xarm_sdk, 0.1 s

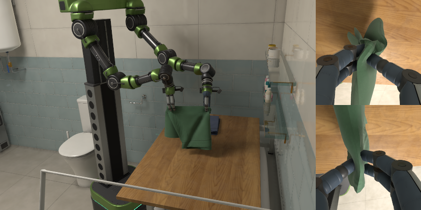R 605 -27 293, 21 -12 -97, 48 -85 21, 4, tips 0 -24 143, 12 -3 145, -12 -3 145. L 776 85 290, 6 -11 -99, 50 -86 13, 0, tips 0 5 141, 12 -7 147, -12 -11 144. Base. Camera 1594 -1213 909, -64 68 -35, 74 67 -5
right.set_servo_cartesian([605.1, -26.6, 293.2, 168.0, -6.9, 31.1])
right.set_gripper_position(24)
right.move_thumb(0.0, -23.8, 143.0)
right.move_index(11.5, -3.2, 144.6)
right.move_middle(-11.5, -3.1, 144.7)
left.set_servo_cartesian([776.1, 84.8, 289.8, 172.8, 0.3, 30.2])
left.set_gripper_position(0)
left.move_thumb(0.0, 4.6, 140.9)
left.move_index(11.5, -7.4, 147.2)
left.move_middle(-11.5, -10.7, 143.8)
base.move(0.0, 0.0, 0.0)

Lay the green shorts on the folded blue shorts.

right.set_servo_cartesian([604.4, -27.0, 294.0, 168.0, -6.9, 31.1])
right.set_gripper_position(0)
right.move_thumb(0.0, -1.0, 134.1)
right.move_index(11.5, -21.0, 133.6)
right.move_middle(-11.5, -20.0, 134.8)
left.set_servo_cartesian([776.1, 84.8, 290.6, 172.7, 0.2, 30.2])
left.move_thumb(0.0, -12.9, 131.0)
left.move_index(11.5, 17.3, 134.1)
left.move_middle(-11.5, 1.5, 138.3)
base.move(-3.4, 9.1, -0.2)
